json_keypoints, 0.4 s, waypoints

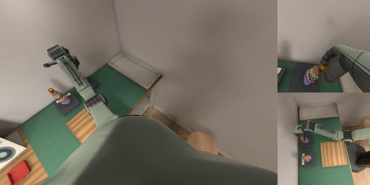R 721 407 217, 0 -1 -100, 96 28 0, 30, tips 19 31 149, 31 81 150, 8 81 150, -13 49 79. Base. Camera 99 -9 780, 53 -7 -84, -13 -99 0
{"arm": {"points": [720.6, 407.4, 336.9, 696.9, 399.4, 216.9, 745.2, 413.8, 216.9], "thumb": [19.2, 31.3, 148.8], "index": [31.3, 80.8, 149.6], "middle": [8.1, 80.9, 149.5], "ring": [-13.3, 48.5, 79.2]}, "base": [0.0, 0.0, 0.000]}

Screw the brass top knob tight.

{"arm": {"points": [720.8, 406.9, 336.7, 705.6, 386.3, 216.8, 736.6, 426.6, 216.7], "thumb": [19.1, 31.6, 148.8], "index": [31.2, 80.8, 149.6], "middle": [8.1, 81.0, 149.5], "ring": [-13.3, 48.7, 79.1]}, "base": [0.3, 0.0, 0.000]}
